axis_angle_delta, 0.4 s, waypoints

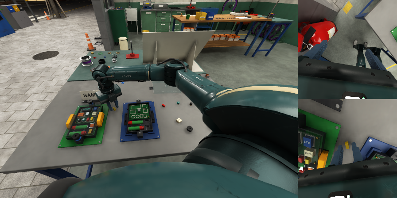R 537 -137 25, -1 -1 -100, 5 -100 1, 26. L 421 416 237, 0 0 -100, 0 -100 0, 110. Base. Head -37 44. Camera 95 -49 478, 58 -43 -69, -60 -80 0

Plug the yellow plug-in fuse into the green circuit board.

right position: 0.0 0.0 -0.7; rotation: 0.14 -0.27 0.95 0.5
left position: 0.0 0.0 0.0
base: 0.0 0.0 0.0
